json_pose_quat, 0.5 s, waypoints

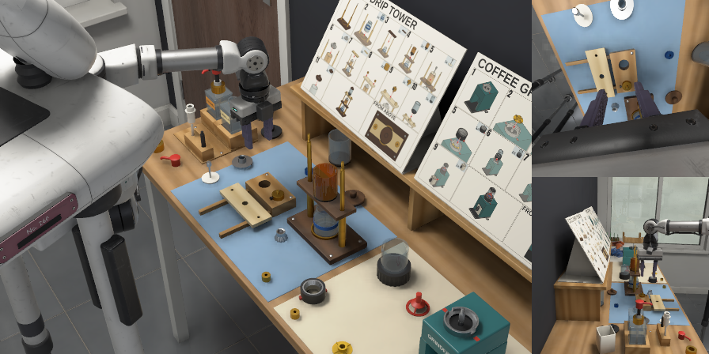R 754 75 176, 0 0 -100, 96 -26 0, 45. Camera -439 -973 1329, 59 51 -62, 62 -78 -5
{"arm": {"position": [0.754, 0.075, 0.176], "rotation": [0.001, 0.795, 0.607, -0.003], "gripper": 0.045}}

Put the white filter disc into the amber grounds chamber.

{"arm": {"position": [0.735, 0.205, 0.109], "rotation": [0.001, 0.814, 0.581, 0.000], "gripper": 0.035}}
